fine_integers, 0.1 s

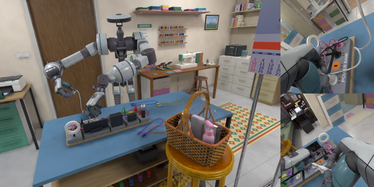R 674 -403 194, 12 79 -60, 92 -32 -23, 0, tips 25 44 134, 27 69 135, 9 56 79. L 816 -256 67, 16 9 -98, -78 62 -7, 0, tips 23 -49 132, 27 -70 135, 9 -56 79. Base. Camera 1792 -116 576, -92 16 -35, 19 98 -4
67393,-40327,19408,-19705,-12475,-7688,0,2450,4446,13359,2728,6893,13536,875,5594,7870,81580,-25579,6713,-12940,26609,183,0,2337,-4886,13241,2720,-7046,13455,884,-5579,7882,0,0,0

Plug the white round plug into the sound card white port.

67609,-40441,19378,-19697,-12466,-7686,20,2542,5012,13149,2828,6216,13124,875,5596,7861,81565,-25552,6266,-12908,26605,322,52,2528,-5604,13017,2829,-6285,13231,881,-5597,7953,-3,-6,-2
